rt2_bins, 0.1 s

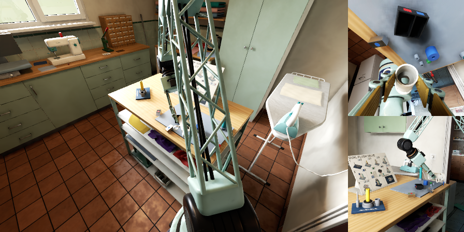R 414 -345 126, -67 30 -68, -57 -79 20, 56. Camera 37 146 642, 52 -57 -64, -74 -67 0

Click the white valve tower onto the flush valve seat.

0 139 125 139 123 120 140 188
